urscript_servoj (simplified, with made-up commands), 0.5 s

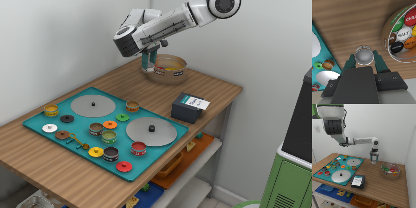R joints -34 57 92 99 -57 -94 -65, 717 -169 135, 0 0 -100, 0 -100 0, 55. Torso joints 563. Base. Camera -203 1237 893, 45 -74 -50, -82 -56 10
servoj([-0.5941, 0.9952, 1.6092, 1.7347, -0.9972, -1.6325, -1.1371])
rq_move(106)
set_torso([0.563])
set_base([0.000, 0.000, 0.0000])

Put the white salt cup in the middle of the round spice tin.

servoj([-0.1913, 1.0007, 1.4607, 1.4748, -0.9911, -1.6106, -1.2404])
rq_move(133)
set_base([0.000, 0.000, -0.0001])
